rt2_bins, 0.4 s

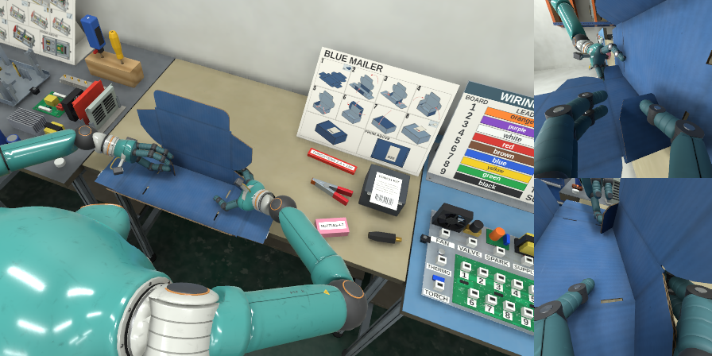R 492 -86 832, 33 83 -44, 92 -19 33, 79, tips 0 -49 145, 12 48 147, -12 48 147. L 473 102 864, 20 -94 -27, 9 29 -95, 44, tips 0 32 146, 12 -29 147, -12 -29 147. Base. Camera -74 -380 1734, 57 17 -80, 36 -93 5

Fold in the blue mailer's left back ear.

0 128 128 128 128 128 128 75 128 127 128 128 128 128 128 128 128 145 117 128 128 109 128 169 128 126 127 128 128 128 128 128 128 128 128 128
